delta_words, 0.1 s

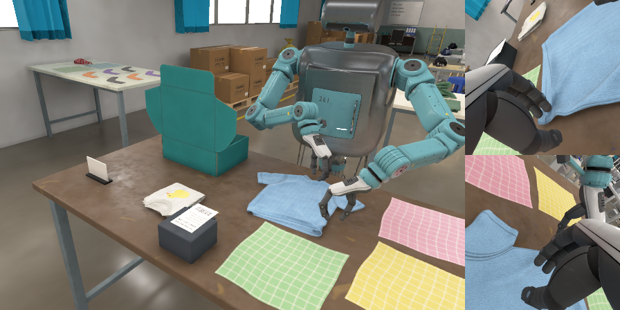R 312 501 957, -1 100 -2, 34 -2 -94, 32, tips 15 23 124, 21 70 125, 4 70 125. L 323 543 775, -9 99 -8, 99 9 -9, 28, tips 15 -26 124, 21 -69 125, 4 -71 125. Base. Camera 1395, 1 42 91, 100 -3 0

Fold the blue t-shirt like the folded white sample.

R right 31 up 4 near 11 tipaway 1 ccw 6 close 1t500500500i500500501m500500500 L left 12 near 7 tipnear 1 cw 8 tipright 1 open 1t500501500i500499500m500502500 B500500500
